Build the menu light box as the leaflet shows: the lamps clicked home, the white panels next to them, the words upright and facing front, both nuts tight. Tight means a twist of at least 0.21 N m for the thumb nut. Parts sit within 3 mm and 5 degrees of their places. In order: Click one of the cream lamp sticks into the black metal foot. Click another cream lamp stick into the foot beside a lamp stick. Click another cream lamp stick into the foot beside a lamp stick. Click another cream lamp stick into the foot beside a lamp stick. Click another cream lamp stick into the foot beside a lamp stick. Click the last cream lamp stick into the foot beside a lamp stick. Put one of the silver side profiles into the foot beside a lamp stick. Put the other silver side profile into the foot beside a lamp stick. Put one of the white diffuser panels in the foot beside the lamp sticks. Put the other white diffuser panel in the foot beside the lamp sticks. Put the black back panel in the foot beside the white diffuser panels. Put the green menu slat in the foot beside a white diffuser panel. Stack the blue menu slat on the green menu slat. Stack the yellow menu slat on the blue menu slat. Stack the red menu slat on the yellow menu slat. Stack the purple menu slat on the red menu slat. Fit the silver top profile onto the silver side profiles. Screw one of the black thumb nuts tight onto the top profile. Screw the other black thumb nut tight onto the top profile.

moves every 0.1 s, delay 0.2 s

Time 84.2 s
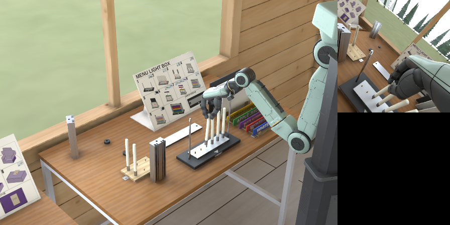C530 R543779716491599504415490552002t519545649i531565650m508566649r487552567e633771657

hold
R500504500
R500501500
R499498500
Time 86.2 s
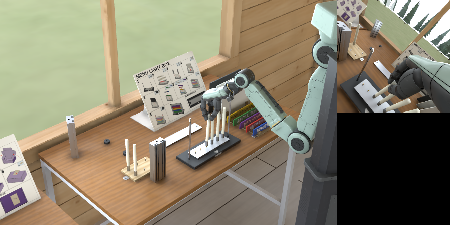C530 R543781716492600503415491552002t519545649i531565650m508566649r487552567e633771657

hold
R500503500t502516494i498492497m499492496
R500504500t502517494i498491497
hold
R500504500
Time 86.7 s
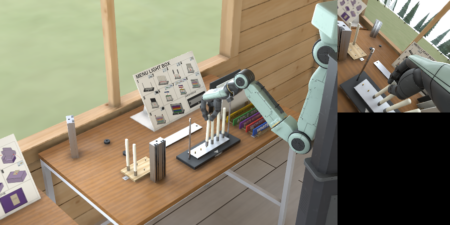C530 R543781716492600503415491552001t519545648i531565650m507566649r487552567e633771657

R498505499501500498500
R496507498501500497500
R496508497501500497500
R498511498
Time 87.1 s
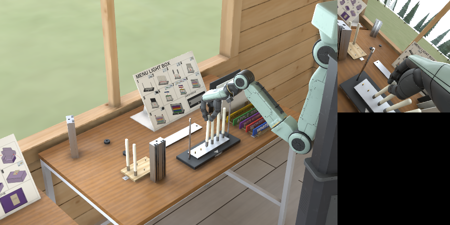C530 R542782716493600504415492552001t519546648i531565650m507566649r487552567e633771657

R499513499
R500515500
hold
hold
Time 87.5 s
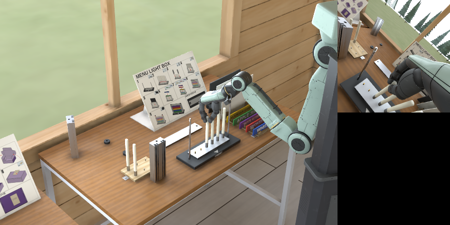C530 R541783715494600505415492552000t519546648i531564650m507565648r487552567e633771657

hold
R500508500m500493498
R501506500t501509497i499497498m501498499r500498503
Rt500496499i500507499m501507500r500498506
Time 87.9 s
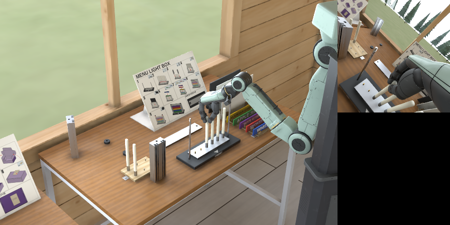C530 R541783715494600505415492552000t520546648i531565650m507566649r487552567e633771657

R500506500t500487501i501513500m501513501r500497510
Rt500486501i501512500m500513501r500499507
Rt500490501i499510501m500508501r500499506
Ri499504500m500502500
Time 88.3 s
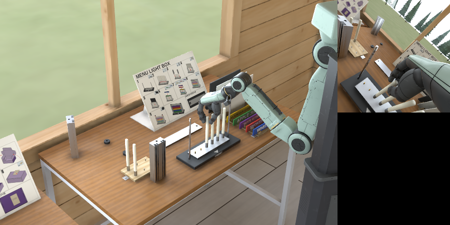C530 R541785715495600505415493552022t520536648i532576650m508578649r487549576e633771656

R501498500t500499500i499501500
R500491500t500498500i500502500m500502500
R499483500
R498476499
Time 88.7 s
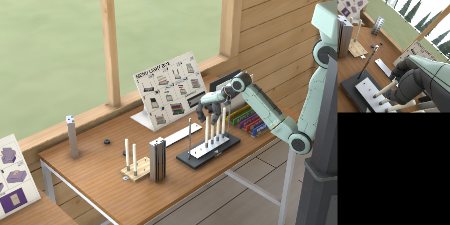C530 R541783715495600505415493552030t520532649i531580650m508580650r487548579e632771657

R494471498t500499500
R483468495
R470469491
R459474487
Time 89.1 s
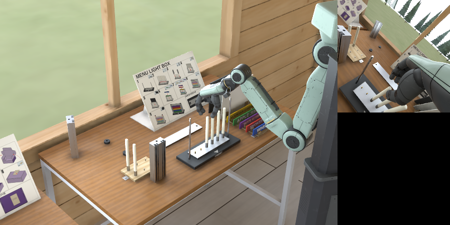C530 R536769713495600505415493552033t519530649i531582650m508582650r487548579e624769662

R454481485499501499500
R452487483
R451493481
R451498479500499501500
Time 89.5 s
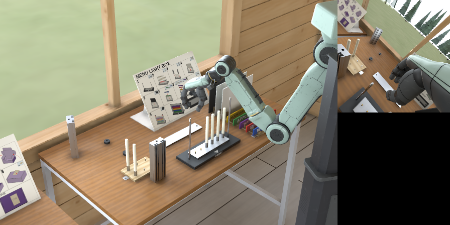C530 R518762707496600504415495553033t519530649i531582650m508582650r487548579e607764666

R452502479
R452505479
R452508479
R453510478
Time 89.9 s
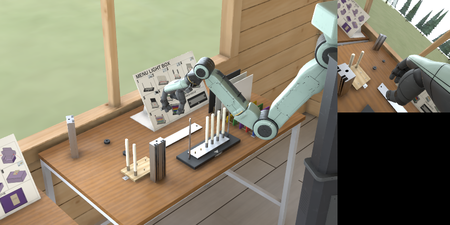C530 R497762698496600504415495552033t519530649i531582650m508582650r487548579e593757664

R453512478500499502500
R453513479
R454513479
R454514479
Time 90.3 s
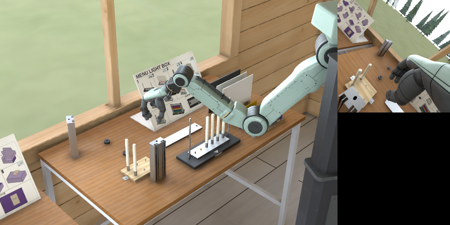C530 R476767688496600503414495552033t519530649i531582650m508582650r487548579e581750660

R456515480
R463515483500501502500
R473515488
R485514494
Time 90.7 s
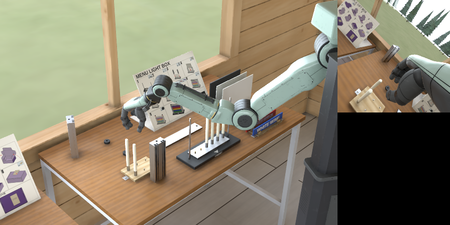C530 R457773679496600503415495552033t519530649i531582650m508582650r487548579e570740657

R495512498
R500508500
hold
R500501501
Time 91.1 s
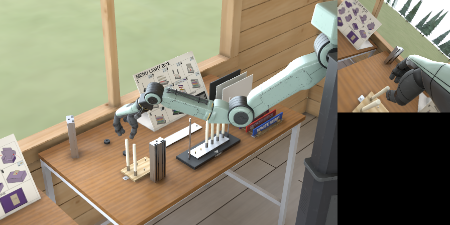C530 R452778677495600503415494552033t519530649i531582650m508582650r487548579e568738656

hold
R500501501t500502500i500498500m500498500
R500505500499499500500t500505500i500495500m500495500
R500511500i500495500
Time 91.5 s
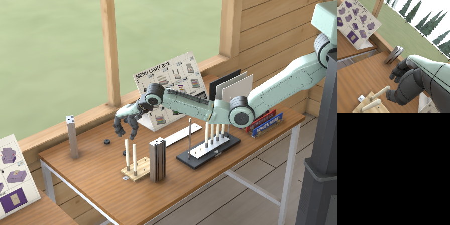C530 R452779678495600503415494552032t519531649i531582650m508582650r487548579e568738656

R500516501t500504500i500495500m500495500
R500518501t500504500i500495500m500495500
R501515500i500495500m500495500
R501509500t500504500i500494500m500495500
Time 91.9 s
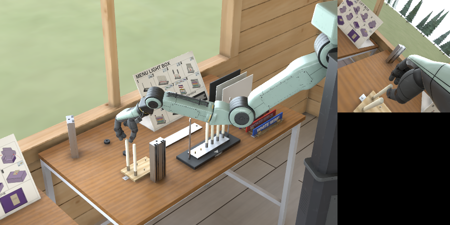C530 R452785678495600502415494552020t520536649i531575650m508575650r487548579e569739656

Rt500504500i500494500m500495500
R500501500t500504500i500494500m500495500
Rt500504500i500494500m500495500
Rt500502500i500494500m500495500
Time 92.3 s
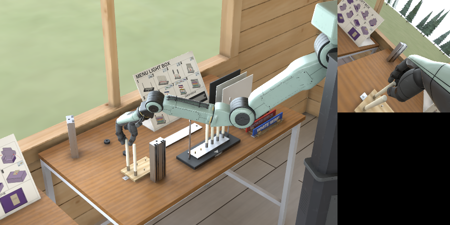C530 R452787678495600502415494552008t520541649i531567651m508568650r487548579e569739656

Rt500499500i499499499m500495500
Rt500504499i499497499m500499499
Rt501511497i499496498m500499498r500500497
Rt501512497i499495498m500499498r500500496
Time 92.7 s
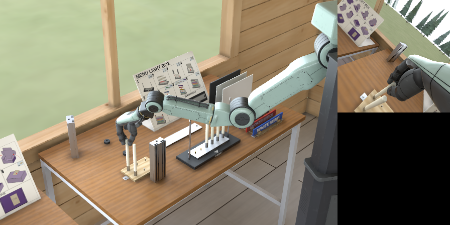C530 R452787678495600502415494552005t519541649i531565651m508565650r487548579e569739656

Rt501510497m500497498
Ri499494498m500496498r500500497
R500498500r500500497
R500491500r500500497
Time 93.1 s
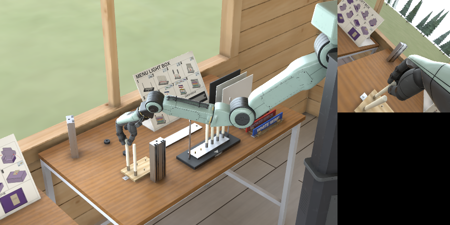C530 R452788678495600502415494552003t519543648i531565650m508566649r487549575e569739656

R501485500i498494498r500501497
R504484501r500501497
R509487504
R519489510t502509498r500501497
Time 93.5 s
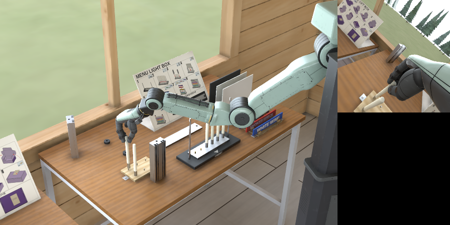C530 R453782678494600503415494552003t519543648i531565650m509566649r487550571e569740656

R530490516500500500500m499495498
R539490523t503510497i498493498r500501498
R544490528500500500500t503512496r499501499
R544489532t503513496i498492497m500495498
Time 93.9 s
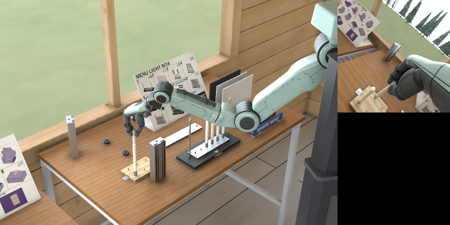C530 R467777686494600503415493552003t519543649i531565651m508565649r487551568e578748659

R543488533
R543489533499500500500
R545490531
R549492525
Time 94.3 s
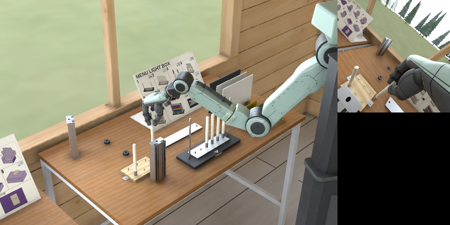C530 R484773698492600503415492551002t519544648i531565650m508565649r486551567e591756664

R552495519500501500500
R554499513
R555502509
R555506506
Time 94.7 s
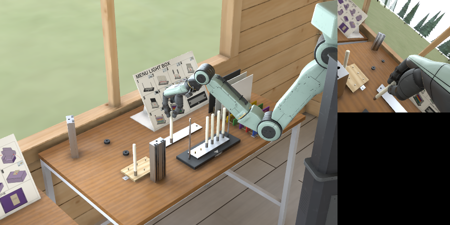C530 R506770707491600503415491552002t519544648i531565650m508565649r486551567e605763665

R553509504
R546512502
R536514500
R521515500500499499500
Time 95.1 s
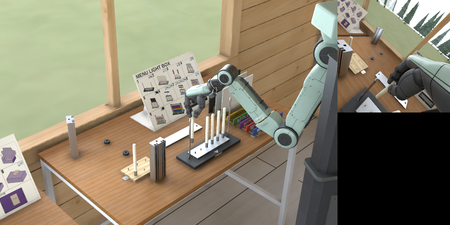C530 R529774709491600503415491552002t519544648i531565650m508565649r486551567e623769661

R508514500
R502509500
hold
hold
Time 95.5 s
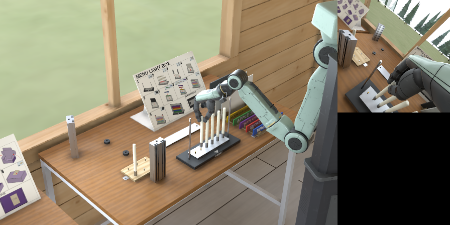C530 R534779709492600503415491551002t519544648i531565650m508565649r486551567e629771658

hold
R500496500
R500493501
R500496501499500500500
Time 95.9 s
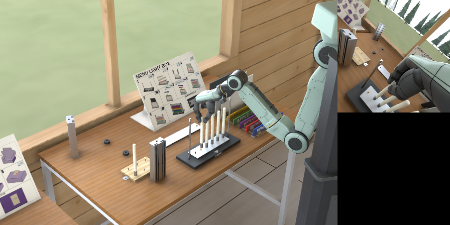C530 R535778709492600503415492551002t519544648i531565650m508565649r486551567e629770658

R500500500
hold
hold
hold
